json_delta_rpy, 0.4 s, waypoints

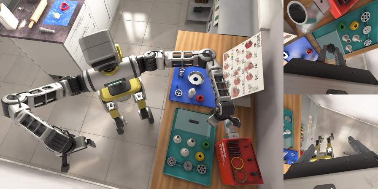R 406 -230 1259, 0 0 -100, 0 -100 0, 110. L 455 438 1082, 0 0 -100, 35 -94 0, 26. Base. Camera 627 63 2076, -42 5 -90, 31 95 -9

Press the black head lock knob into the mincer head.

{"right": {"position": {"x": -1.4, "y": 0.9, "z": 1.3}, "rotation": {"roll": 0.0, "pitch": -0.2, "yaw": 0.0}}, "left": {"position": {"x": -1.9, "y": 0.0, "z": 1.0}, "rotation": {"roll": 0.0, "pitch": -0.2, "yaw": 0.0}, "grip": 0.00}, "base": {"forward": 25.5, "left": 0.0, "turn_left": 0.0}}
